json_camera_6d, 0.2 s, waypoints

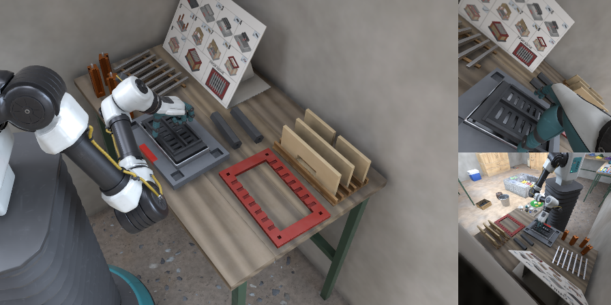R -169 -82 1367, 2 65 76, 80 -47 38, 96, tips 15 -12 123, 24 105 124, 6 106 126, -10 41 65, -22 39 59. Base. Camera 1071, 0 -65 -76
{"arm": {"position": [-0.169, -0.082, 1.367], "rotation": [-0.599, -0.605, 0.525, 0.801, -0.467, 0.376], "gripper": 0.096, "thumb": [0.015, -0.012, 0.123], "index": [0.024, 0.105, 0.124], "middle": [0.006, 0.106, 0.126], "ring": [-0.010, 0.041, 0.065], "little": [-0.022, 0.039, 0.059]}, "base": [0.000, 0.000, 0.000]}

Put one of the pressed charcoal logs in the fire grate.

{"arm": {"position": [-0.169, -0.082, 1.368], "rotation": [-0.599, -0.604, 0.526, 0.801, -0.467, 0.376], "gripper": 0.096, "thumb": [0.015, -0.013, 0.123], "index": [0.024, 0.106, 0.125], "middle": [0.006, 0.105, 0.126], "ring": [-0.010, 0.040, 0.066], "little": [-0.021, 0.039, 0.058]}, "base": [0.000, 0.000, 0.000]}
